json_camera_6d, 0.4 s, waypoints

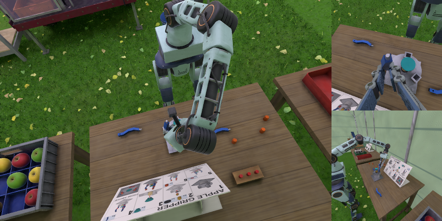R 13 81 725, -25 3 97, 72 -67 20, 13. Base. Camera 1725, -12 -49 -86
{"arm": {"position": [0.013, 0.081, 0.725], "rotation": [-0.652, -0.743, -0.147, 0.715, -0.668, 0.205], "gripper": 0.013}, "base": [0.000, 0.000, 0.000]}

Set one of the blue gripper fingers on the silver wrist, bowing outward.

{"arm": {"position": [0.017, 0.090, 0.741], "rotation": [-0.653, -0.743, -0.148, 0.715, -0.669, 0.205], "gripper": 0.000}, "base": [0.000, 0.000, 0.000]}
